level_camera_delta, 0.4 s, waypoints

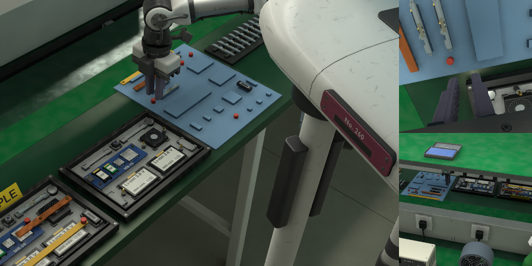R -36 982 1236, -1 100 0, 78 1 -63, 18. Base. Camera 1040, 5 67 74, 100 -7 0

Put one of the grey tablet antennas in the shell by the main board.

R539515572500500500500 B500500500
